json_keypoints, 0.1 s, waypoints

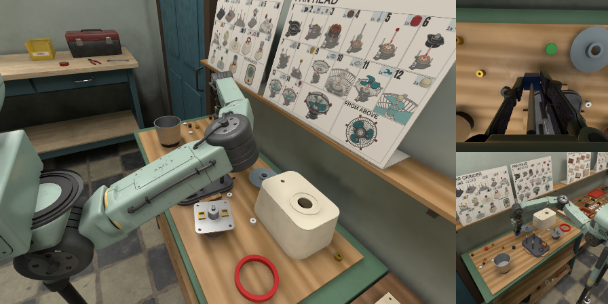R 752 310 118, 15 1 -99, 1 -100 -1, 29. Base. Camera 364 -359 615, 40 71 -58, 88 -48 3
{"arm": {"points": [733.3, 308.7, 236.5, 751.4, 334.1, 118.1, 751.9, 285.0, 117.8]}, "base": [0.0, 0.0, 0.000]}

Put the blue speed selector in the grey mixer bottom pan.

{"arm": {"points": [709.1, 298.9, 262.7, 725.4, 319.6, 143.9, 725.5, 279.3, 143.8]}, "base": [-0.1, 0.2, 0.000]}
